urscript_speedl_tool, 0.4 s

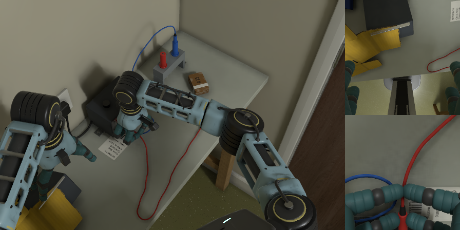R -114 1070 685, -1 100 1, -60 0 -80, 0, tips 19 -6 109, 19 7 109, -19 11 109, -19 -11 109. L -238 824 431, 0 100 0, 70 0 71, 112, tips 19 66 131, 19 -66 131, -19 -66 131, -19 66 131. Base. Camera 1093, 0 82 58, 100 0 0

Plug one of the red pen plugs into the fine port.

speedl(in_tool([-0.015, -0.001, 0.000, 0.00, 0.00, 0.00]), a=5) # right
rq_move(255) # right
set_thumb([0.000, 0.000, 0.000]) # right
set_index([0.000, 0.000, 0.000]) # right
set_middle([0.000, 0.000, 0.000]) # right
set_ring([0.000, 0.000, 0.000]) # right
speedl(in_tool([0.000, 0.000, 0.000, 0.00, 0.00, 0.00]), a=5) # left
rq_move(0) # left
set_thumb([0.000, 0.000, 0.000]) # left
set_index([0.000, 0.000, 0.000]) # left
set_middle([0.000, 0.000, 0.000]) # left
set_ring([0.000, 0.000, 0.000]) # left
set_base([0.000, 0.000, 0.000])
